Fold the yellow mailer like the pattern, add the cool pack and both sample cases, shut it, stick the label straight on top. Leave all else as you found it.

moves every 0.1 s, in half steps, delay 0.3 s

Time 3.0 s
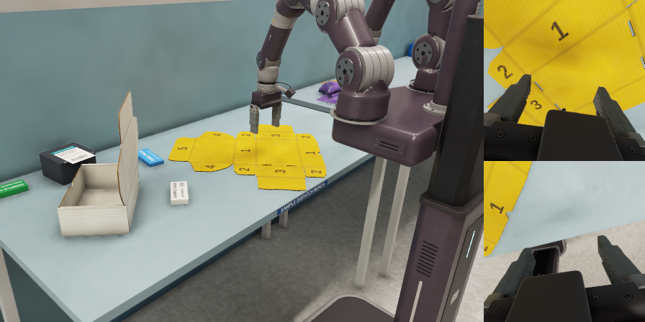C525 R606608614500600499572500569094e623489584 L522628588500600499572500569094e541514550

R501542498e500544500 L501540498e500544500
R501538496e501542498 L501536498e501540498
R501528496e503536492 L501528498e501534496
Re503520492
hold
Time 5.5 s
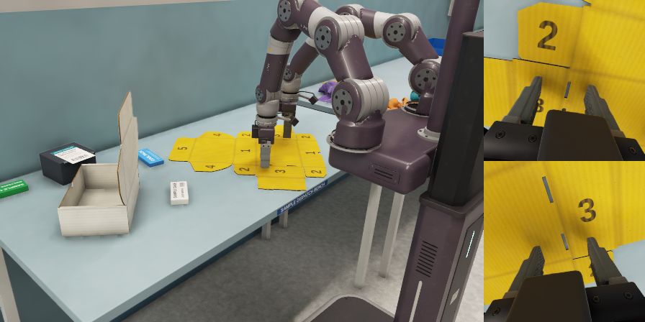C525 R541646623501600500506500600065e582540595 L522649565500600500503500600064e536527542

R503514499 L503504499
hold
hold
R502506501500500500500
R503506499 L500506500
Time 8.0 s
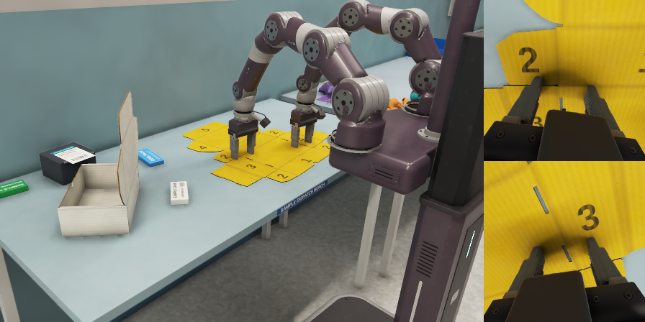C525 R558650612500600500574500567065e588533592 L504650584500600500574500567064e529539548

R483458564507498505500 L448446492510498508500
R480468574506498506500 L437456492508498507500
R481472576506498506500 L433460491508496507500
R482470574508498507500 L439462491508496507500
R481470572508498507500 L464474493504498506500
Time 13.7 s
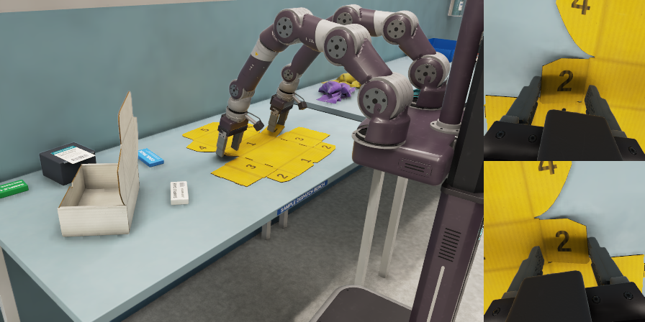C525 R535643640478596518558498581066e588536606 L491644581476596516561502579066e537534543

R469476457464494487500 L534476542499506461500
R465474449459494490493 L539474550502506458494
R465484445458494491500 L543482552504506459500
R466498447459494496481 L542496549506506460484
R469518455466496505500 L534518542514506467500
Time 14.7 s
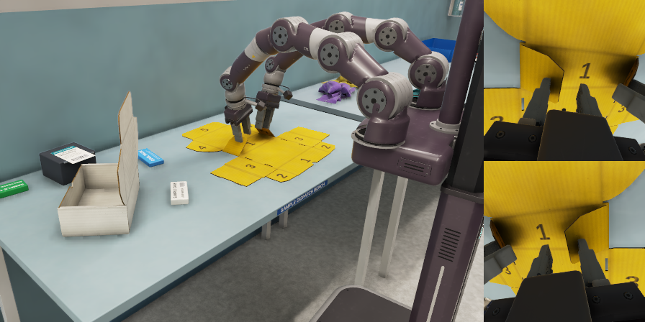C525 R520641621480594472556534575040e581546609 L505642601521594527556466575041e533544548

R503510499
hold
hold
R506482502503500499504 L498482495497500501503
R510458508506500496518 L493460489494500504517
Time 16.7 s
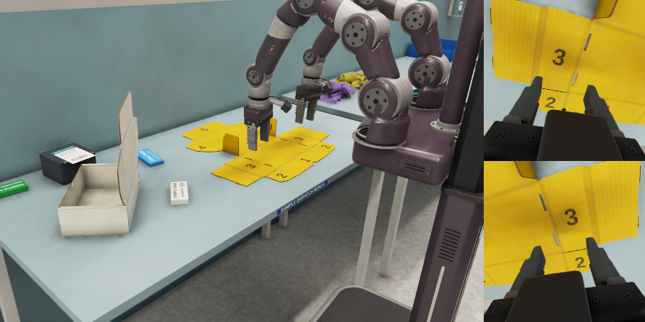C525 R565632619494600494566508575062e601518601 L519633559504600507553492584063e546516531

R548566473 L540568461e473540516
R526560486 L521560478
R510538495 L507540492
R503520497 L503520499
R501514496 L503512499
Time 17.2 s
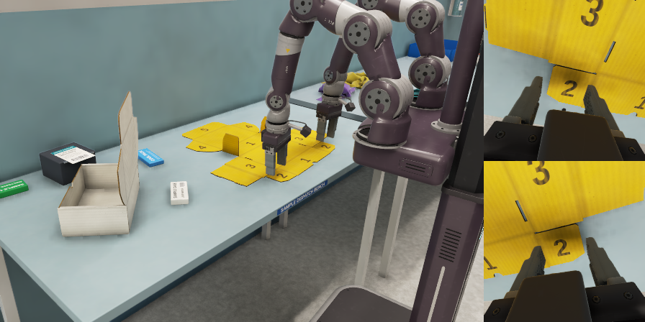C525 R580646612495600494566507574062e603522602 L530646546505600506552492585063e543520531

L500504500
hold
hold
R491500490 L510502514
R481500482500498500500 L516500525
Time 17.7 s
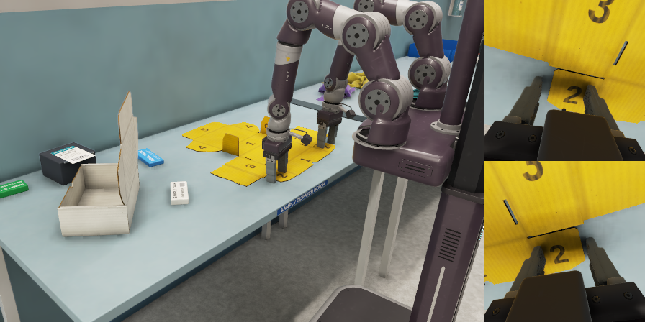C525 R581650612495600494566507574062e601527603 L531650546504600506552493585063e542525532

R484498486500498494500e467496497 L513498522494500498500e510502508
R491496495502500488500 L507496515488500498500
R492490493495502483500 L506490513484500490497
R491482488486502480500 L509482512485498482500
R490472486480498478500 L510472512485500476500
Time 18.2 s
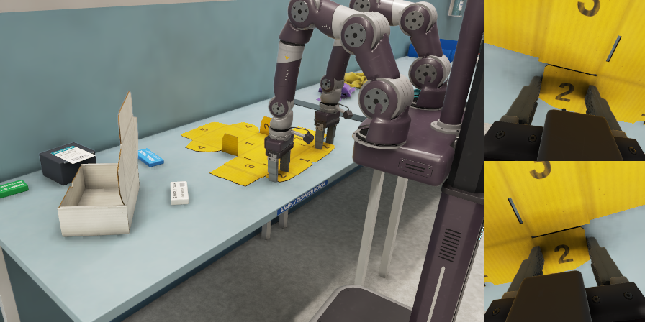C525 R579650610500600496566503575066e597526603 L532650548504600502553497585067e543525535

R490468481478494479507 L514466516485506471500
R487468476477488481500 L519466519487512472506
R485468471481484487500 L522468523493516478500
R480470467491492507500 L526472528511508493500
R475472463497502526500 L528474535528498506500
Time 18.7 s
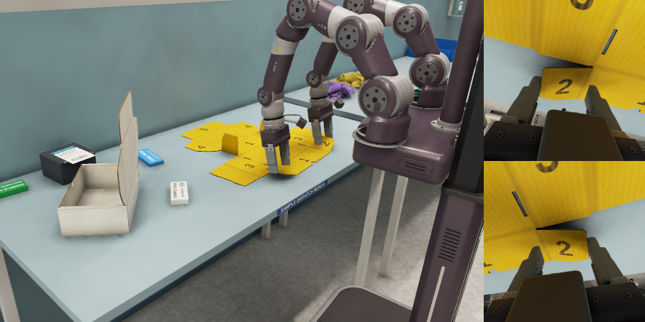C525 R578643609524596485561497579067e591526603 L534643550522596481558503581067e543525540

R473470458500506536500 L533472539535494510500
R468470452500506540494 L537470545538494512494
R465484449498504540500 L537482550540496508500
R464500451495504538485 L536498549538496505486
R469518461487504531500 L530518541533496497500e496516505
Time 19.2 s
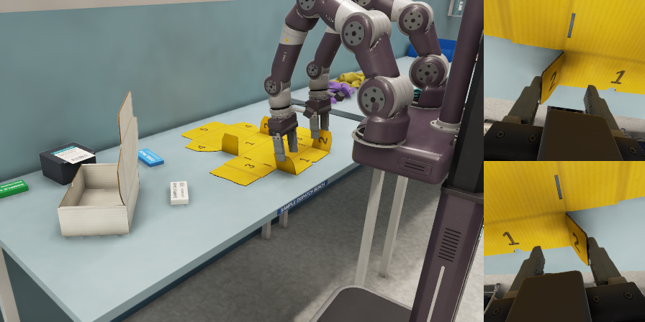C525 R572636600508598483559509580064e595519597 L540637558519598498559490580058e549518538

R477532470479502522496 L523532532527498489496e470530519
R481542476482500515500 L516544525519500488500
R487544483488500509500 L510546519513500492500
R493534489494500506500e483534511 L507532511508500495500
R500522494e488520509 L505520504e492518505
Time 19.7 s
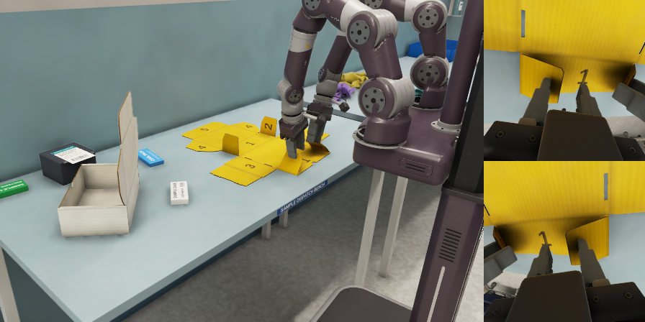C525 R564641589480594473556534576040e601524593 L548642569520594527556466576040e550521538

Re497510503
L502506501
hold
hold
R504482501501500498504 L499482496497500501504
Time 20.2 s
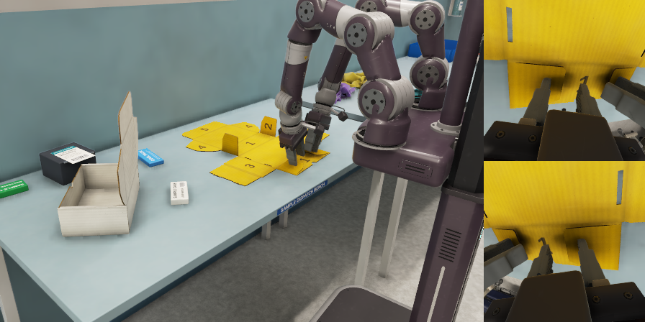C525 R563646588477593471555537575039e599528595 L549646570522593530555463575040e548526539

R508458507504500495518 L495460490494500504518
R515446518512500490500 L490448481488500510500
R521446525519500483505 L484446473481500512505
R524442528515498476500 L479440469475502506500
R522440533509494474500 L478442467470506500500
R505450544507488481500 L480460472478512501500
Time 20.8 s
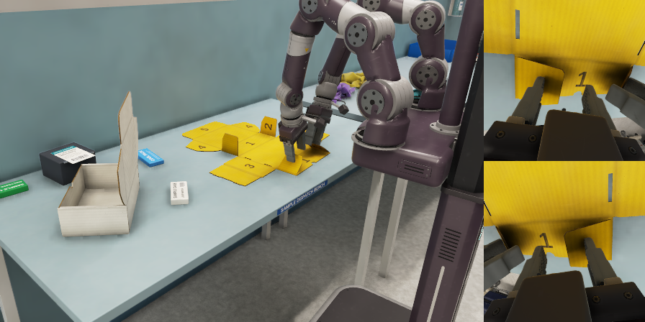C525 R564639590481595475557532576057e601521593 L548640568518595525556469576058e551519537

R485466552505480491500 L490480481490520503500
R465484555509462499500 L497488486498538506500
R453496555511444504507 L496492488501556509507
R447502553511434504500 L496494488501566509500
R444502554512432507508 L496496488502568507514
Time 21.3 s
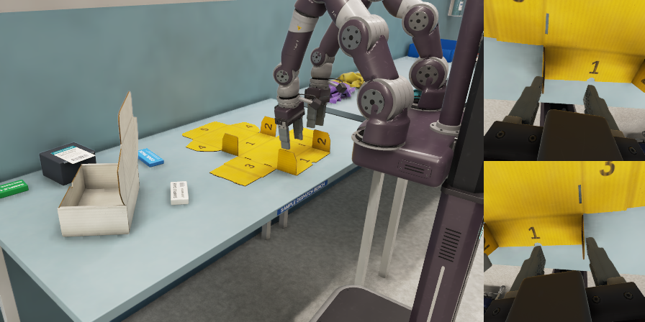C525 R565626602498599483550515585062e600512595 L543628561516598507567484573063e554509534

R444502554512434507500 L496496488502566507500
R444500554512434507508 L496498488503566510522
R444500554512432507500 L496500488503566510500
R442502554514432507507 L496500488503566510507
R442502554514434507500 L496500488501566509500
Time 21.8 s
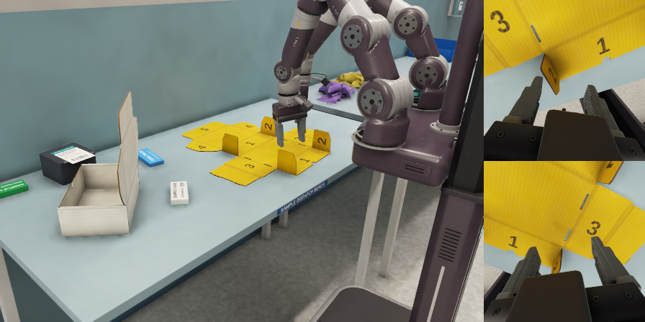C525 R550626616501600492493508599084e592520600 L541627558511599501597489522084e556507534

R442502554512432507500 L496502488501566509500
R442500554512432507500 L496504488504566508500
R446500549512438507500 L497502490504562508500
R466500530509460505500 L498500493502540505500
Le496498505
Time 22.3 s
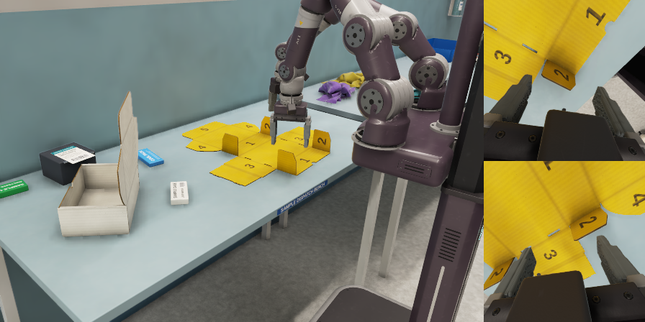C525 R536627629497600501441497581091e587527603 L540627556504600499594496467092e557507533

hold
hold
R503532499497500497500 L501530498
R501562496494502494500 L498560499500500500500
R501578496493502491500 L497576501
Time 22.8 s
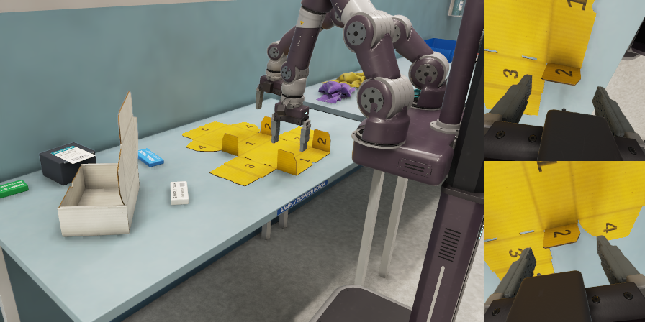C525 R529627636493600505420491559091e584532606 L539628555500600500580500440092e557506533

R501572496495502492494 L498570499500502500495
R504548495498500495500 L501546498
R503522497 L503522499
hold
R503500499 L503500499
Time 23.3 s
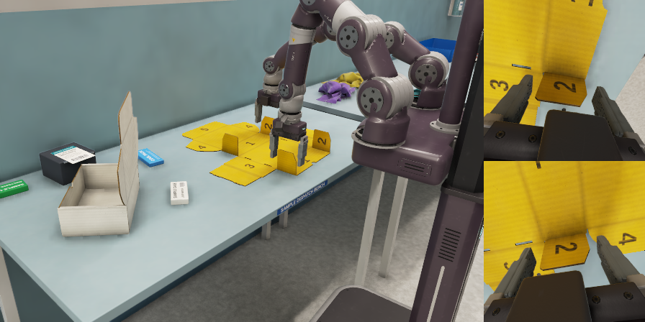C525 R529642636500600500420499560086e579544609 L539642555501600500580499440087e550517541

hold
R500500500500500500476 L501498498499500502476
R500498500
L503498499
hold
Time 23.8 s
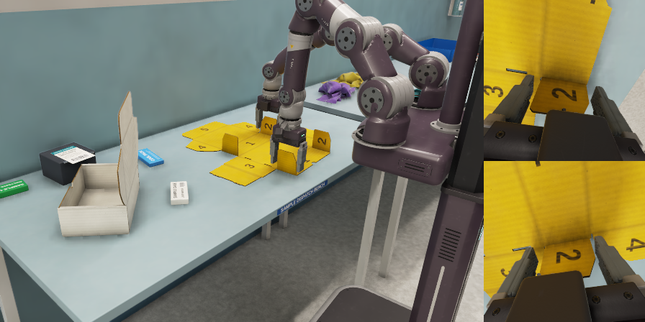C525 R529645635500600500420500560085e578547609 L539645555501600500580500440087e548520543

hold
hold
R501502498498500499490 L500498500496500492490
R503506499 L497494501486500480500
R503510499 L494490504479500471500
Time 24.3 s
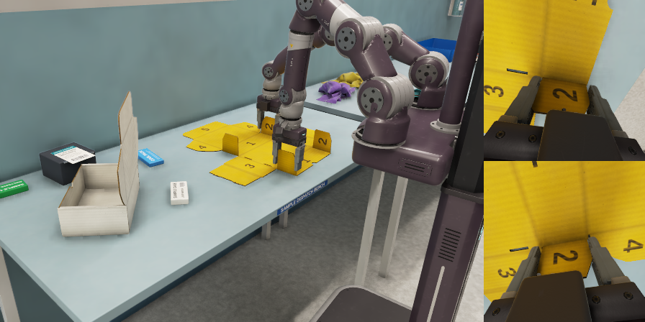C525 R529645636500600501420499560069e578547609 L539645554500600500580500440069e549519543

L494488506477500468500
L494488506477498468500
L492490505477500468500
L492492505479500471500
L494494504483498477500
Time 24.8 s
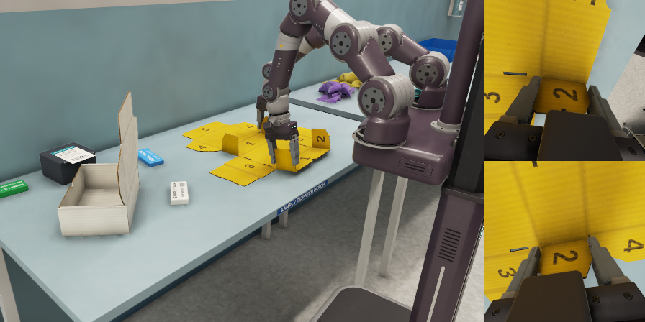C525 R529645636500600500420500560069e578547609 L537642556524595482576470442068e543524545

L497496501490498486500
hold
L516506504504498499526
L539514510518496504500
L556516522528496510500
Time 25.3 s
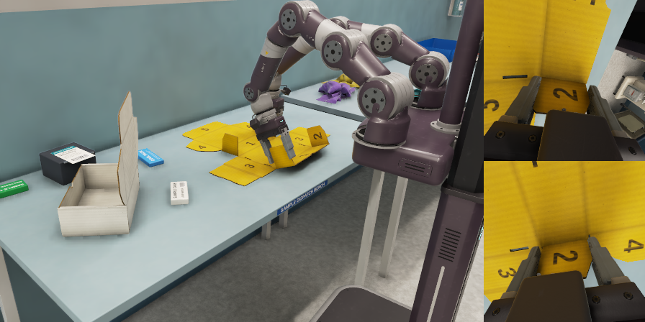C525 R529645636500600500420500560069e578547609 L536641557539587471570451447068e539532547

L557512536532496512500
L553510549532496512500
L550510556532494512500
L546510561534494512500
L542510562535494510500e531498515
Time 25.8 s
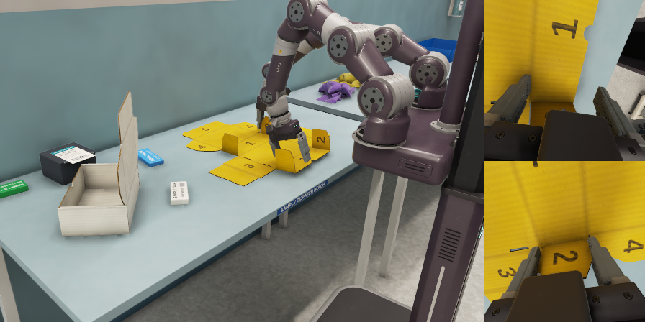C525 R529645636500600500420500560069e578547609 L547645563533594490574467441094e544527547

L537510562535494510500e533502516
L537510562534494512500
L522508552526496511500
L497502537515498505500
L484498522
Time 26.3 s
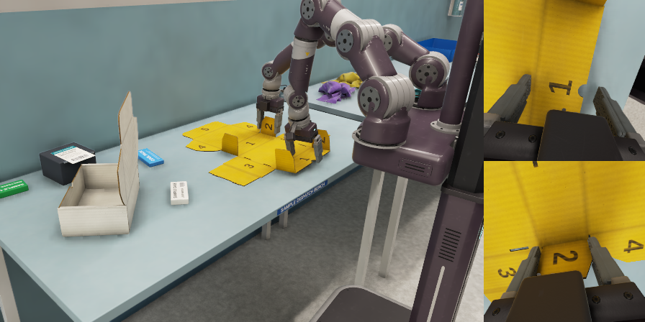C525 R529645636500600500420500560069e578547609 L558648578523595520579493440094e553525551

L485494512
Re497506501 L488488509e500496494
L490482511
L487474512
L483468517
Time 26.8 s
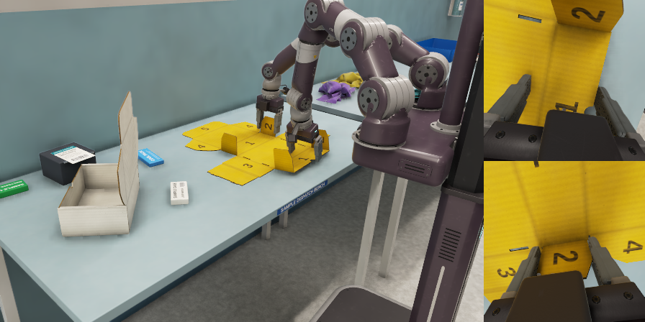C525 R528645636499600501420499560068e578548609 L558648585520594528580501440094e556527551

L478464520501498503490
L475466523
L474472525503496503471
L476478525
L480486520503496503474
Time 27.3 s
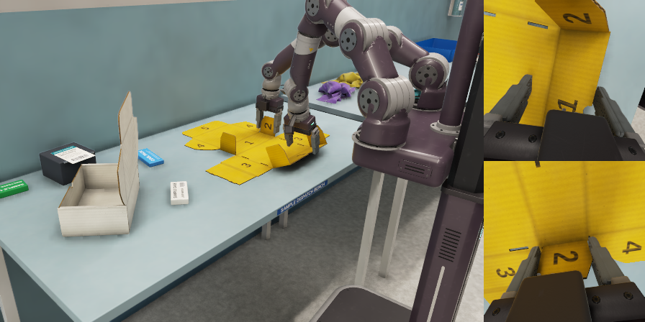C525 R528645637498600502420498560068e578547609 L555641587521594526579499439087e556522549

L486490514
L491498507501498503477
L499500502
L506504496502500501483
L512500491
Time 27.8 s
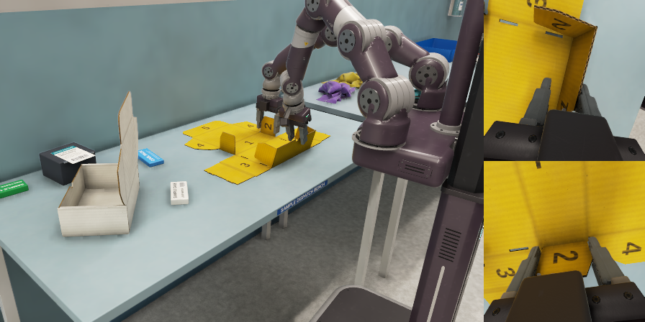C525 R528645636499600501421498561068e578547609 L551637591520594528580501440017e555520548

L512498491
hold
hold
L501500498
hold
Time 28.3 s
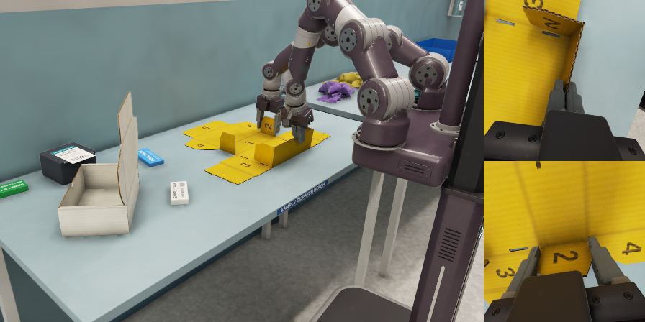C525 R528645636498600501421498561068e578547609 L553637589519594528580502440006e556520548

hold
R508510496497504497510 L501504498
R509512499497508497511 L501506498
R512514496499508497500 L502508501
R514502490 L502510501
R516482485 L503514499
R519464483 L502516501
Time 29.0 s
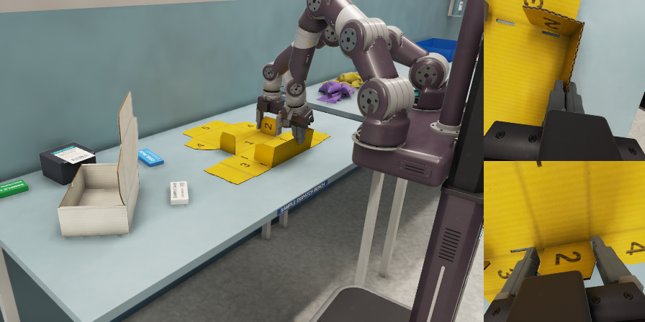C525 R529647636499600500422499563079e578548609 L553638589519594529580502440006e556520548

R524458481
R530458475497500497500
R536462470
R540468466497500497495
R546476461 L497516503
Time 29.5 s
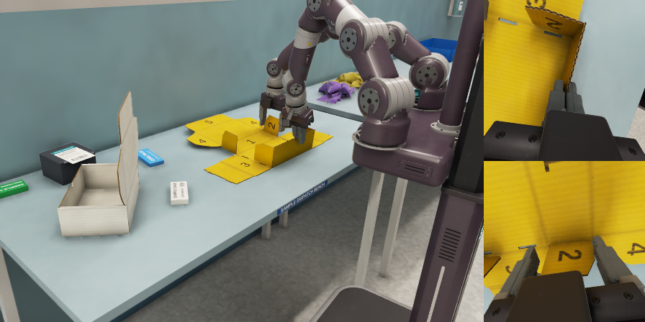C525 R532641634498600501423498564081e580540608 L553638589520594528579501439007e556520548

R549486458496500494491
R549496458
R548506460496500494493
R542516466
R533522474496500494493
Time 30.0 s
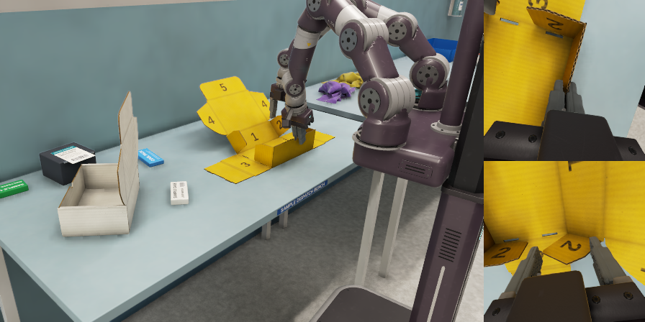C525 R542631625497600502423496564071e588525602 L553638589521594528579501438007e556520548

R524526481
R516526486
R509524493 L496516505
hold
hold
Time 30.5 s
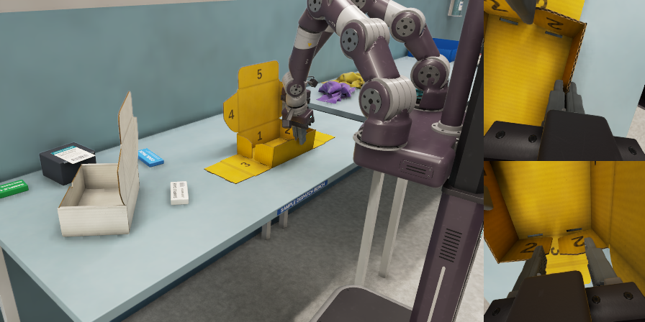C525 R550632619498600502423497564058e590522599 L553638588520594528579501439007e556521548

R506522496497500497500 L493504502499494502515
R506522496498500499500 L490490498
R506522496499500502500 L484464490
R506522496499500502500 L485440482
R508522495499500502500 L485432477498492499500
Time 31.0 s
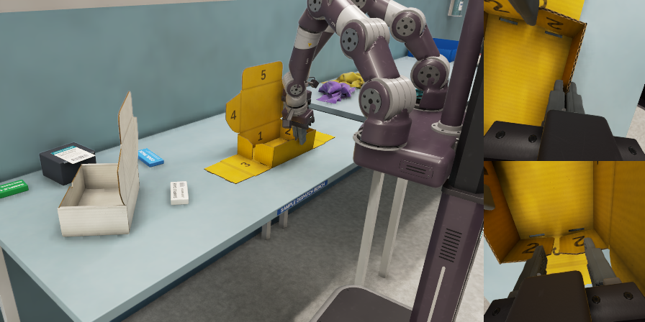C525 R550633618498600503423496564056e591522598 L553638588520594528580501439021e556520548

R508522495500500500500 L481434476494486500500
R508522495500500500500 L468448470492476499500
L456466463490468498500
R509522493 L447488458490464498500
L439504457489464500491
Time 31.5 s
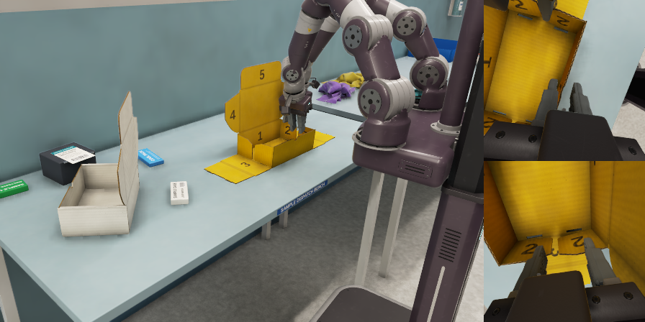C525 R550633619495600505423493564056e591521598 L549624584518594529583501445022e558510539

L437514456487464500500
L438516454487462500495
L440516455489462500500
L438514454489464500495
L438514454489464500500
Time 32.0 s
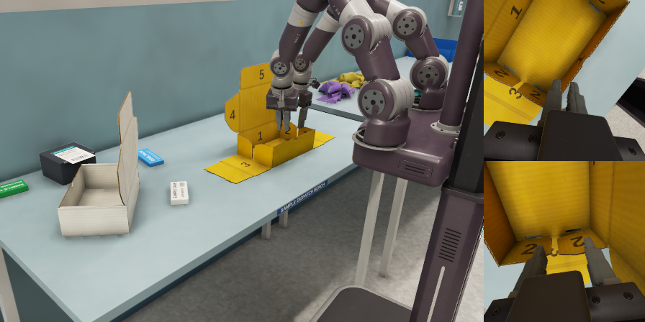C525 R550633619494600506423492564056e591521598 L533622572510597524597496476005e553508531

L440516455489462500500
L439518457487462502500
L438520459487464502500
L438520461489464500500
L435522462489462500500
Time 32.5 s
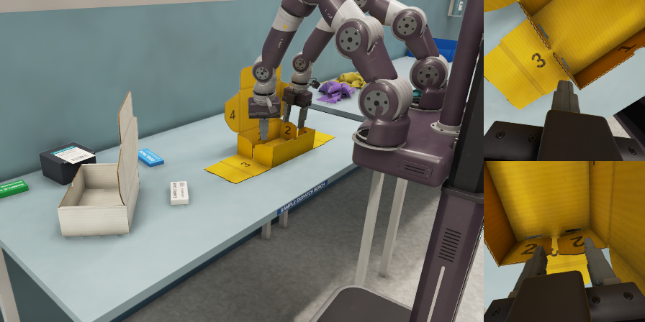C525 R550633619494600506423492564056e591521598 L517626561503598517599495510000e544511528

L436522464489462500500
L436522464489464502500
L437522462489464502500
L439524463489464500500
L441530464489466500500
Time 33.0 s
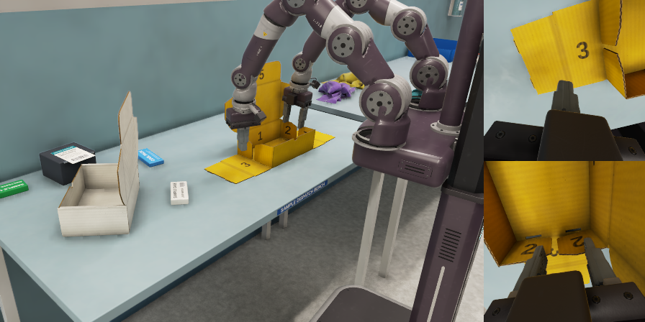C525 R550633619494600506423492564056e591521598 L502631552500600509592496540000e536517526

L447536470491472501500
L464550481495484502500
L482562491
L495554496
L500538500
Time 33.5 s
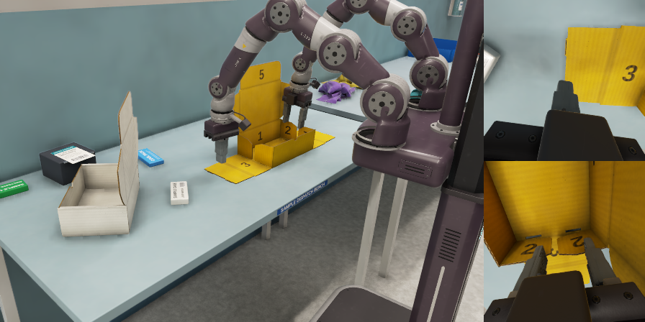C525 R550633619494600506423492564056e592521598 L485640542499600499575501567000e525530525

L502524501
L502514501
L502506501
hold
hold
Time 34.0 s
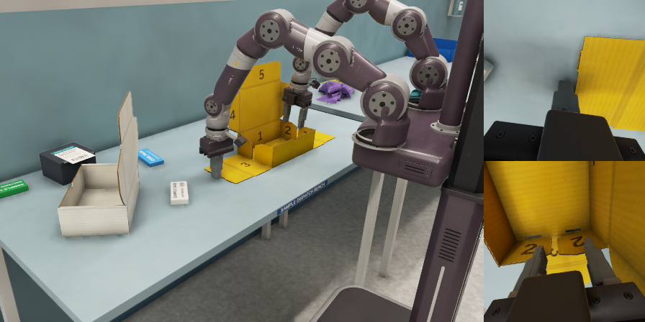C525 R550633619494600506423492564056e591521598 L484651542498600499574502567000e521537526

L507502509
L514502516
L514502514
L508500507502500501500
L507494505511500506500
L508488507519500513500
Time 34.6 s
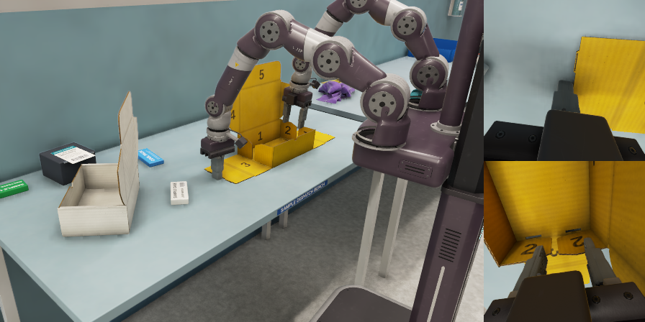C525 R550633618494600506423492564056e591521598 L485651543498600499574502567000e522537527

L508480507522500516500
L507476509523502519500
L505470508523498519500
L507460509521494518500
L513452511520490516500
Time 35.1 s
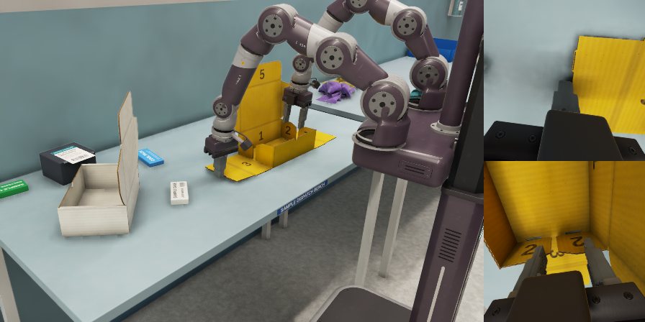C525 R550633618494600506423491564056e592521598 L486649544488599511574501567000e524530524

L522442521516486508500
L532436529510484497500
L532444530500490489500
L528458529492500487500
L527470527490506488500
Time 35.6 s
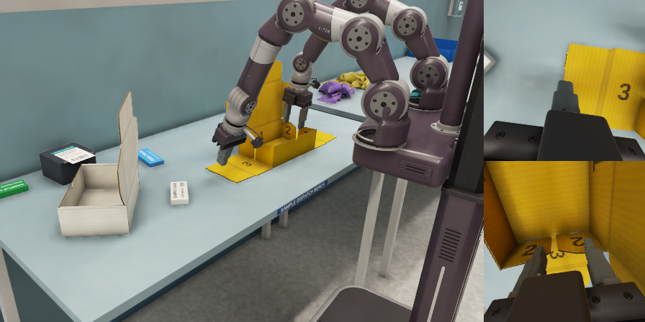C525 R550633618494600506424491564056e591521598 L488638546474593525569500573000e535524519

L527470525488506487500
L538462535482504485500
L548452549474502484518
L545458546470500483500
L532472535473500480539
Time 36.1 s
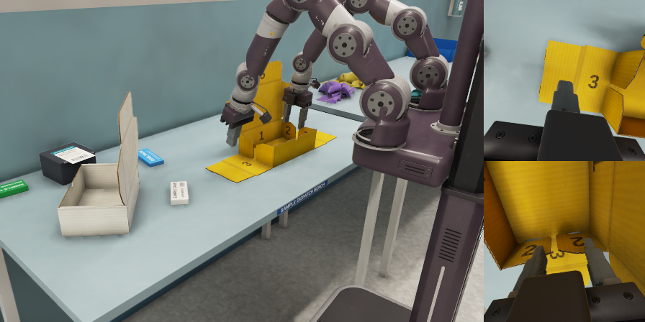C525 R550633618494600506424491564056e592521598 L496625555484597519568497573000e541512525

L523486525483500483500
L520490520493500491524
L519494518
L517498517501500498522
L515506516
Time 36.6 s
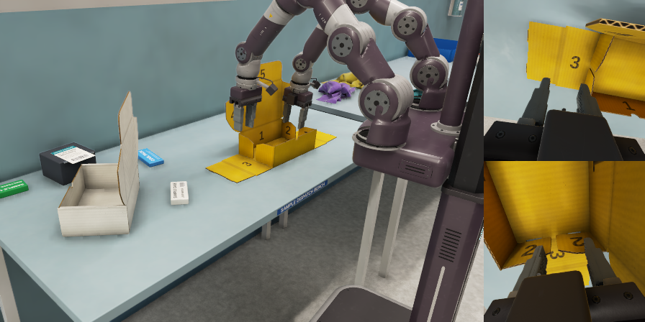C525 R550633618494600506424491564056e592521597 L505617564498600499568502573056e545512532

L515512516
L516518521503500497500
L517524523509500493500
L515534524516500486500
L513546524521500482503
